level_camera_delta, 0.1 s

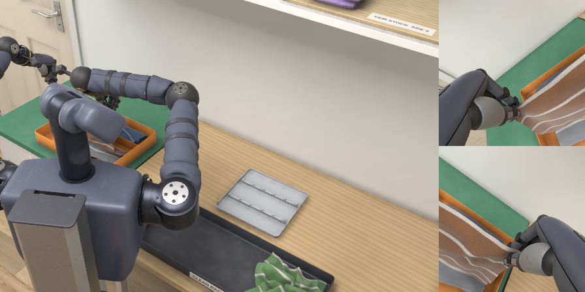R -347 933 1358, -8 99 14, 46 -8 88, 0, tips 14 45 125, 20 55 127, 3 49 126, -12 47 122, -28 49 110. L -559 933 1499, 6 99 10, -56 12 -82, 0, tips 16 -47 124, 23 -55 127, 3 -45 124, -12 -47 122, -28 -49 109. Camera 1183, 3 62 78, 100 -5 0

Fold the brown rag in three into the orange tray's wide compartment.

R494510491500500500500t506535482i499478490m502490494r500500500l500501499 L494511492500500500501t503467483i496524489m502507496l500500500
